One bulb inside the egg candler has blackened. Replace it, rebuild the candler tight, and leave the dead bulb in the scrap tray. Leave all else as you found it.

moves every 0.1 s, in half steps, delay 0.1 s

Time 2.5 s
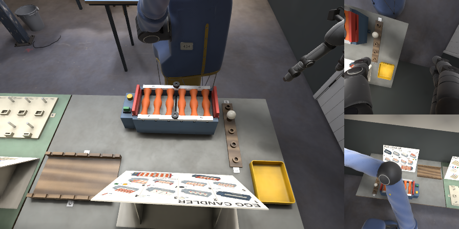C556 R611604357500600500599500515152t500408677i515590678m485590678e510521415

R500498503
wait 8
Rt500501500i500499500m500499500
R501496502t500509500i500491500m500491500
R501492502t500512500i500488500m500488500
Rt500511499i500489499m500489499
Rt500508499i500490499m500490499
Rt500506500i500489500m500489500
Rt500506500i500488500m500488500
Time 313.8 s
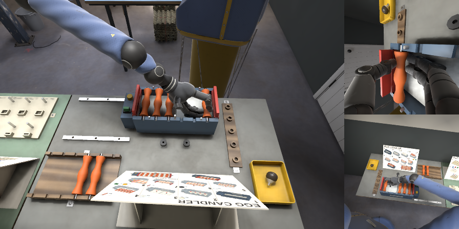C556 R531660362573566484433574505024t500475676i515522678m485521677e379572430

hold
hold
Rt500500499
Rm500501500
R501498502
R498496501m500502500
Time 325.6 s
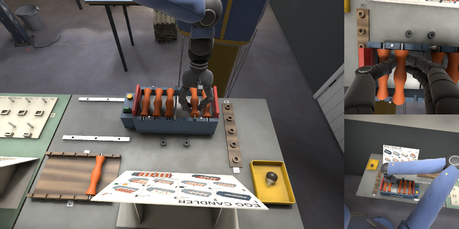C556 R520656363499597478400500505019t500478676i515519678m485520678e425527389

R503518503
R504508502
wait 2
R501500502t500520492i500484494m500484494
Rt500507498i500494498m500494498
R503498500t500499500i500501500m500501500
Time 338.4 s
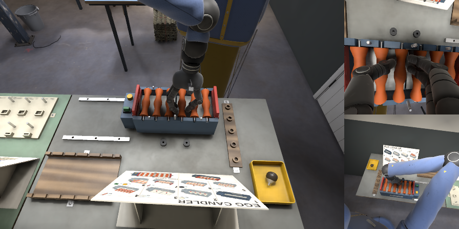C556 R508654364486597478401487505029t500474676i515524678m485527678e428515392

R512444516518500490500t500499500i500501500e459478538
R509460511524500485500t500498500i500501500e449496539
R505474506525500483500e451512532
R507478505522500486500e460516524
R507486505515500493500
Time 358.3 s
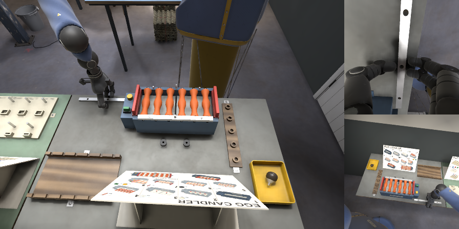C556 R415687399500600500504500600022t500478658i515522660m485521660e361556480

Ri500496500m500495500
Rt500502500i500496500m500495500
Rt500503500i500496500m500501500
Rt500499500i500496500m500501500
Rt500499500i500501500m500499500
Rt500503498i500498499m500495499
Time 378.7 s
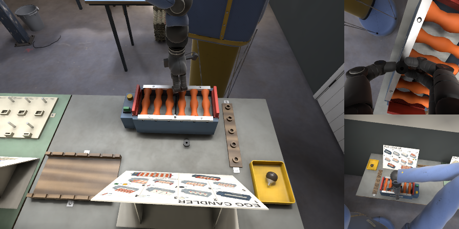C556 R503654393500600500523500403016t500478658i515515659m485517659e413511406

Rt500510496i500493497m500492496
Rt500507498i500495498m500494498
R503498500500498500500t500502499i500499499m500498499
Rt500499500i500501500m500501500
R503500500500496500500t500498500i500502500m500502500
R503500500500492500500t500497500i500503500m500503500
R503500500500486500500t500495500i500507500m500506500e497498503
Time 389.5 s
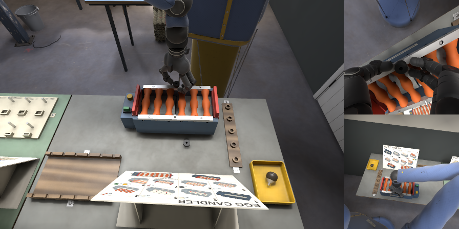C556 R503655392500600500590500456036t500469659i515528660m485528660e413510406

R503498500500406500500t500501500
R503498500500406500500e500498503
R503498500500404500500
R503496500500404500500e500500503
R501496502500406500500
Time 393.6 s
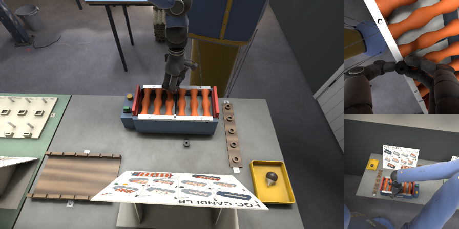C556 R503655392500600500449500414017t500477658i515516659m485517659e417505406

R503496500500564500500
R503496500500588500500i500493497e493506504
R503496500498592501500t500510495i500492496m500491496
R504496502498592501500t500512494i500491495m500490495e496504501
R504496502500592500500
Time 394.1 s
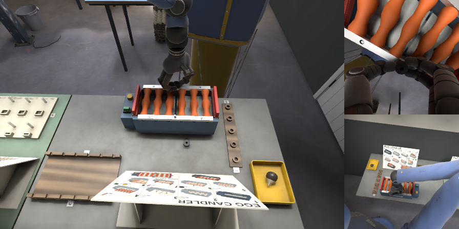C556 R503655392500600500402500482016t500478658i515516660m485517660e417506406

R503496503500594500500e490506504
R503496503500594500500
R503496503500592500500e491508505
R503496503498592501500
R503496503498592501500e494504502
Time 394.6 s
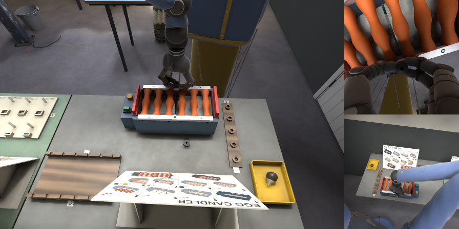C556 R502655392500600500424500566016t500478658i515516660m485517660e416507406

R504496502500594500500
R504496502500594500500e493506504
R504496502500592500500
R505496503498592501500e494504502
R505496503498592501500
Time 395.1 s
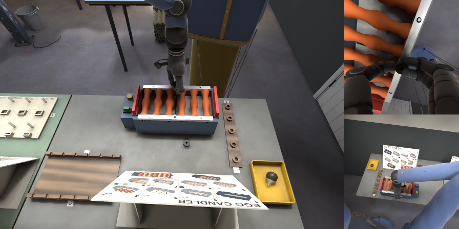C556 R502655392500600500504500600016t500478658i515516660m485517660e415508406

R504496502500594500500e495502504
R504496502500594500500
R505496503498592501500
R506496500498592501500e493506501
R506496500500592500500
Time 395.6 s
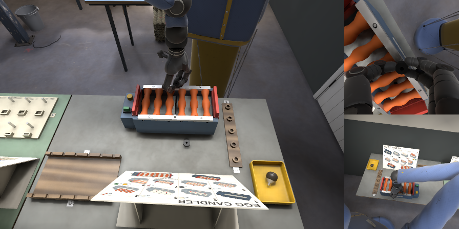C556 R502655392500600500575500566016t500478658i515516660m485517660e414509406

R506496500500592500500e494504502
R506496500500594500500
R506496500500594500500e497506503
R506496500500592500500
R506496500501592502500e496504501
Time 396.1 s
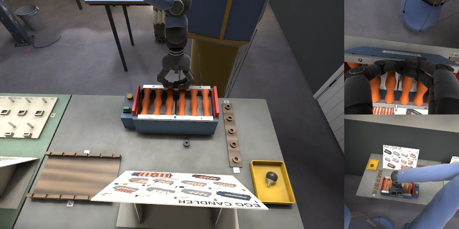C556 R502655392500600500599500483016t500478658i515515659m485517660e413510406

R506496500501594502500
R504496499498594501500e494504502
R504496499498592501500
R504496499500592500500e493506504
R504496499500590500500
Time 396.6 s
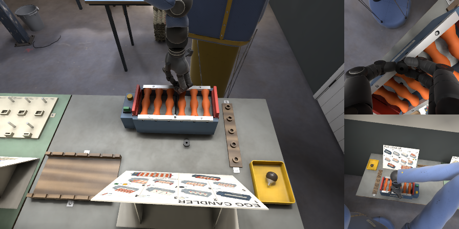C556 R502655392500600500541500409016t500478658i515515659m485517660e413511405

R503494500500562500500
R503494500500524500500
hold
Rt500510495i500492497m500491496
Ri500493497m500492496
Rt500504498i500497499m500496499
R503496500500498500500t500499500i500500499m500501500
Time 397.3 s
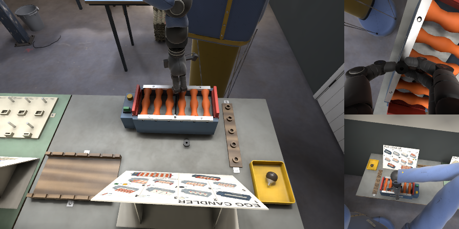C556 R502655392500600500523500403017t500477659i515516660m485517660e412512405

R503496500500496500500t500498500i500502500m500502500
R503496500500494500500t500498499i500503499m500503499
R503496500498488501500t500497499i500504499m500504499
R504498502498480501500t500492501i500510500m500510500e501496502
R503498503501452502500t500493500m500508500
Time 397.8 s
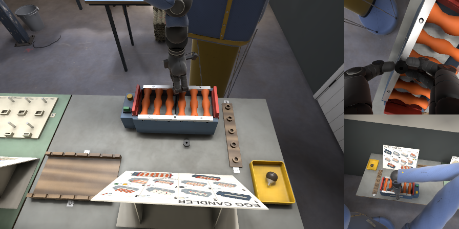C556 R503655392500600499537500407032t500470659i515524660m485525660e413511405

R503498503501422502500t500498500e497498503
R501498502500408500500t500502499m500502500
R503498500500406500500i500501500e494500505
R504498502500404500500t500501500
R504498502501404502500e496498501
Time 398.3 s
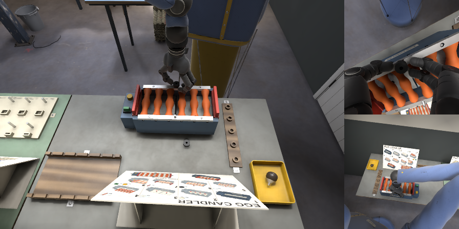C556 R503655392500600500595500470035t500470658i515528660m485528660e413510406

R501498502501406502500
R503498500500406500500e498498504
R503498500500404500500
R501498502500404500500e498500504
R501498502500406500500
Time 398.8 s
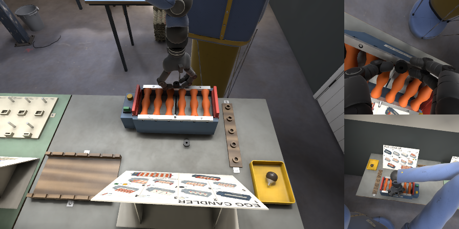C556 R503655392500600500587500550035t500470658i515528660m485528660e414509406

R503496500500406500500e498498504
R504496502501406502500
R504498502501406502500e498498501
R503498500500404500500
R501498502500404500500e494498505
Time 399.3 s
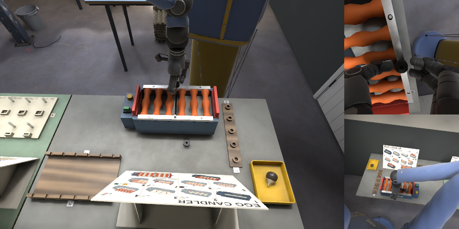C556 R503655392500600500504500600035t500470658i515528660m485528660e415508406

R501498502500406500500
R503498500500406500500e497498503
R504498502500406500500
R503498503500404500500e495498504
R501498502500404500500
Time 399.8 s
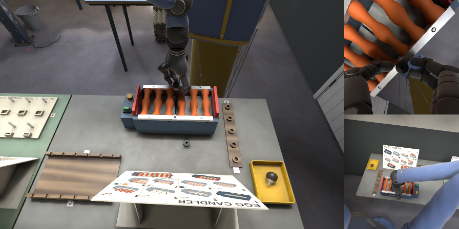C556 R503655392500600500429500571035t500470658i515528660m485528660e416507406

R503498500500406500500e495500504
R503498500500406500500
R501498502500404500500e498498504
R503498503500406500500
R504496502500406500500
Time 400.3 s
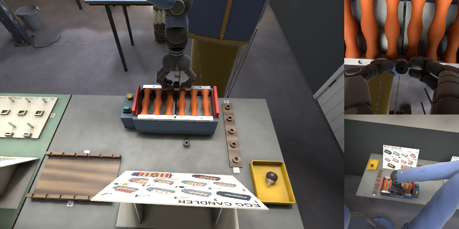C556 R503655392500600500402500478035t500470658i515528660m485528660e416506406

R503496500501404502500e497500503
R501498502501404502500e500494503
R503498500500406500500
R503498500500424500500e495500504
R501498502500462500500
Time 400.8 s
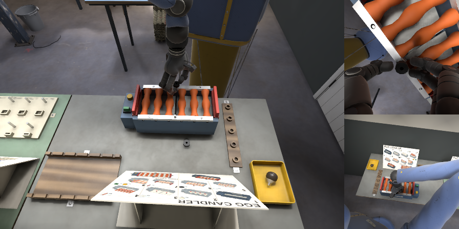C556 R502655392500600500448500415035t500470658i515528660m485528660e417505406

R504498502500490500500
R504498502
hold
Rt500505500i500495500m500495500
hold
Rt500504500i500495500
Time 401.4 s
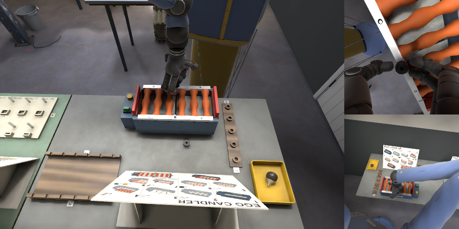C556 R503655392500600500449500414028t500474658i515524660m485525660e417505406

Rt500503500i500495500m500495500
Ri500495500
Rt500503500i500495500m500495500
Rt500498500i500495500m500495500
Ri500495500m500500501
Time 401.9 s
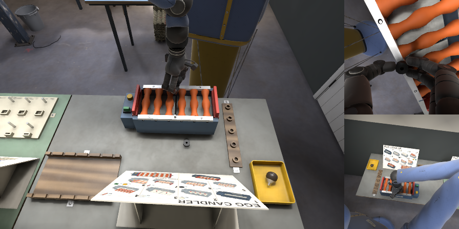C556 R503655392500600500449500414020t500476659i515518660m485519660e417505406

Rt500502499i500499499m500499499
Rt500508497i500496497m500496497
Rt500512495i500493496m500492496
Rt500508496i500494497m500494497
R501496502500518500500t500508497i500493497m500493498
R503496500500556500500
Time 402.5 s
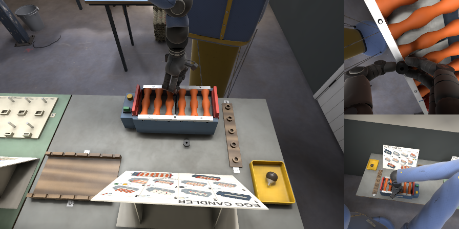C556 R503655392500600500439500421017t500478658i515516660m485518660e417505406

R503496500500584500500e493504504
R501498502500592500500t500509496i500492497m500492497
R501498502498592501500t500510495i500491496m500491496e491506502
R501496502498592501500t500511494
R503498503500594500500i500491495e493506504
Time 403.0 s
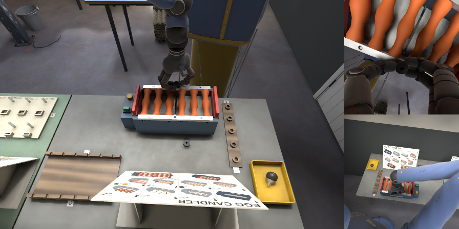C556 R503655392500600500400500496016t500478658i515516660m485517660e416506406

R503498503500594500500
R503496503498594501500
R503496503498592501500e491508502
R503496503500592500500e494502505
R504496502500594500500
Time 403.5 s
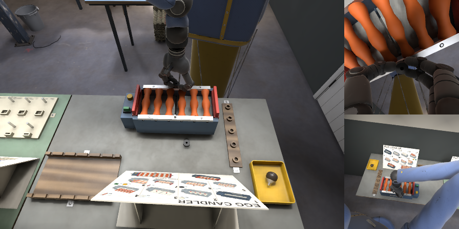C556 R502655392500600500435499576016t500478658i515516660m485517660e416507406

R505496503498594501500e491506502
R505496503498592501500
R505496503498592501500e493504501
R505496503500592500500
R505496503500592500500e493504504
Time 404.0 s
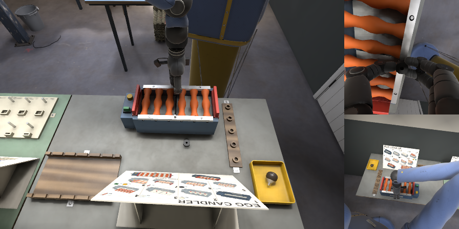C556 R502655392500600501518499598016t500478658i515516660m485517660e415508406

R504496502498594501500
R507496502498594501500e496504501
R507496502498592501500
R506496500498592501500e493508501
R506496500500592500500e493504504
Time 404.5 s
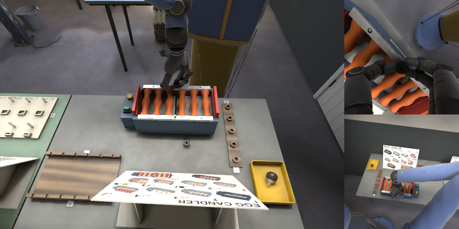C556 R502655392500600500584500555016t500478658i515515660m485517660e414509406

R506496500500592500500
R506496500498592501500e494504502
R506496500498594501500
R506496500500594500500e494504502
R504496499500592500500
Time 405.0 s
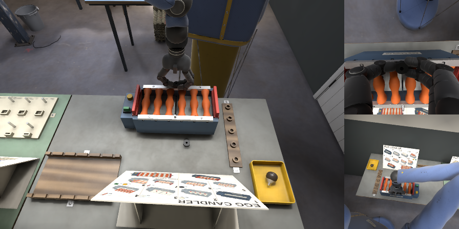C556 R502655393500600500592500460016t500478658i515515660m485517660e413510406

R504496499500592500500e493508504
R504496499500594500500
R504496499500592500500e495504504
R504496499498592501500
R504496499498568501500
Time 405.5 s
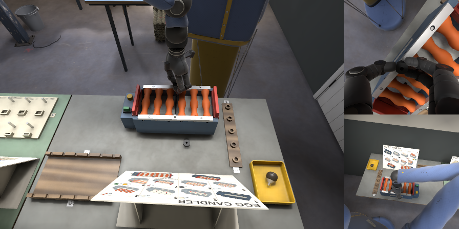C556 R503655392500600500535500406016t500478658i515515660m485517660e413511405

R503496500500530500500
hold
hold
R503496500500498500500t500508495i500494497m500494497
Rt500503499i500498499m500498499
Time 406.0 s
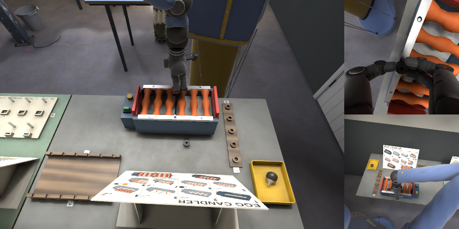C556 R503655392500600500523500403016t500477658i515515660m485517660e413512405

R503496500500496500500t500499500i500501500m500501500
R503496500500492500500t500498500i500502500m500502500
R503496500500486500500t500497500i500503500m500503500
R503496500500476500500t500496500i500505500m500505500e498496504
R503498500501446502500t500492500i500511500m500510500
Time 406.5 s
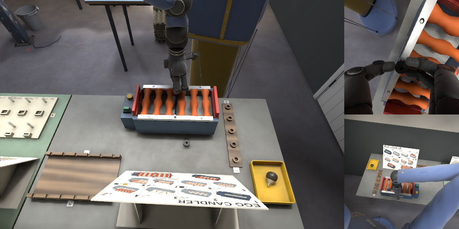C556 R502655392500600500539500408026t500473659i515520660m485522660e413511406

R504498502501418502500t500495500i500509500m500508500e498500501
R503498503500408500500t500499500e495500507
R501498502500406500500m500501500
R501498502500404500500e495500504
R504498502500404500500t500501500
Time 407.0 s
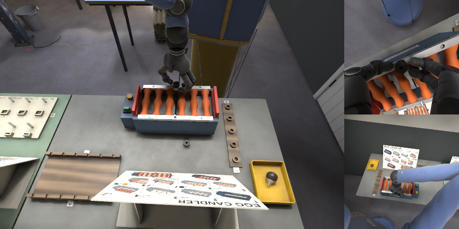C556 R502655392500600500594500465036t500470659i515528660m485528660e413510406

R504498502500406500500e500498503
R503498500501404502500
R503496500501404502500e497498503
R501498502500406500500
R501498502500406500500e494498505
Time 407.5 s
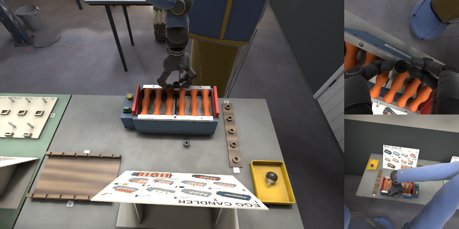C556 R502655392500600500580500560035t500470659i515528660m485528660e414509406

R501498502500404500500
R504496502500404500500e500498503
R504498502500406500500
R503498500500406500500e495500504
R503498500500406500500
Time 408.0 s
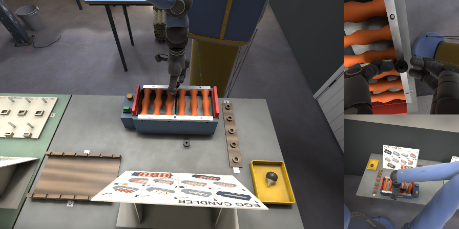C556 R503655392500600500510500600035t500470659i515528660m485528660e415508406

R503496500500406500500e500496503
R501498502500404500500
R501498502500404500500e498502504
R503498503500404500500
R504498502500406500500e500498503
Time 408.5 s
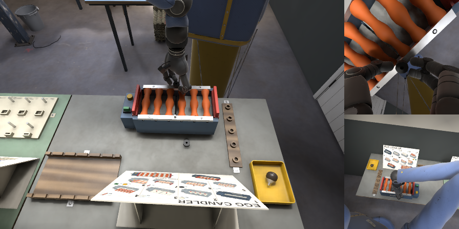C556 R503655392500600500421500561035t500470659i515528660m485528660e415507406

R503498500500406500500
R503498500500404500500e498496504
R501498502500406500500
R501498502500406500500
R503498503500404500500e497500503
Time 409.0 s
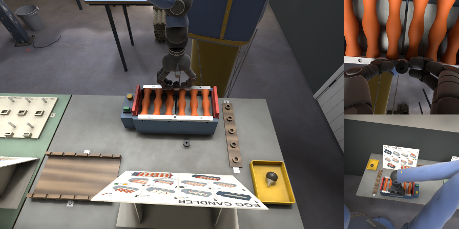C556 R502655392500600500403500475035t500470659i515528660m485528660e416506406

R504498502500404500500
R503496500500406500500
R503498500501406502500e497496503
R503498500500430500500
R504498502500470500500
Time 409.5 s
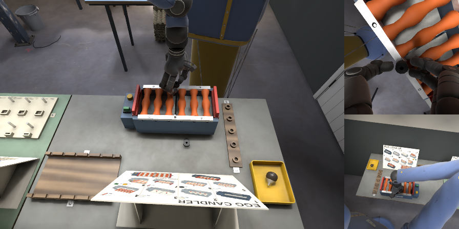C556 R503655392500600500447500415035t500470659i515528660m485528660e417505406

hold
hold
Rt500501500i500499500m500499500
Rt500505500i500495500m500495500
hold
Rt500504500i500495500m500495500
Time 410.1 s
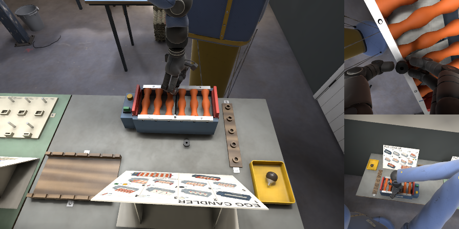C556 R503655392500600500449500414027t500475659i515524660m485524660e417505406

Rt500503500i500495500m500495500
Ri500495500m500495500
Rt500498500i500495500m500495500
Ri500495500m500495500
Ri500495500m500501500
